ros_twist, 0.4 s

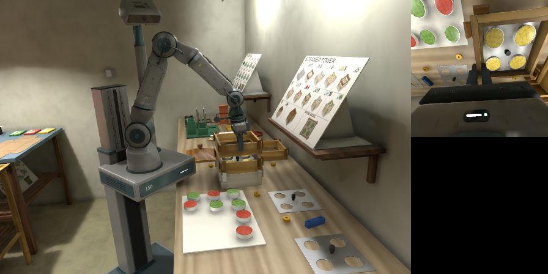R 383 292 192, 6 7 -100, -73 68 0, 9. Base. Camera 1078 -683 615, -65 70 -29, 74 67 -6

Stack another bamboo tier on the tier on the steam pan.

twist: {linear: {x: 0.003, y: -0.001, z: -0.034}, angular: {x: 0.01, y: 0.03, z: -0.02}}
gripper: {position: 0.000}
cmd_vel: {linear: {x: 0.000, y: 0.000}, angular: {z: 0.000}}
